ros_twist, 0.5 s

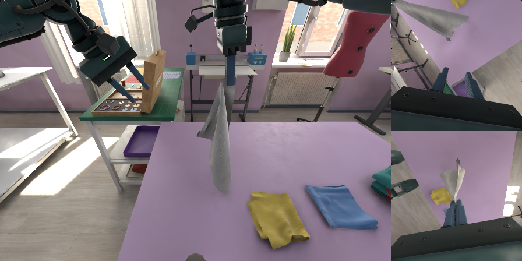R 532 -89 1205, 1 -13 -99, 100 0 1, 2. L 523 153 1177, 28 -41 -87, -46 73 -50, 40. Base. Head 0 35. Camera 117 0 1339, 81 0 -58, 0 -100 0

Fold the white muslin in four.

right_twist: {linear: {x: -0.020, y: 0.020, z: 0.013}, angular: {x: -0.10, y: 0.01, z: 0.01}}
right_gripper: {position: 0.000}
left_twist: {linear: {x: -0.054, y: 0.022, z: -0.053}, angular: {x: -0.49, y: 0.31, z: 0.28}}
left_gripper: {position: 0.040}
cmd_vel: {linear: {x: 0.000, y: 0.000}, angular: {z: 0.000}}
head: {pan: 0.00, tilt: 0.00}
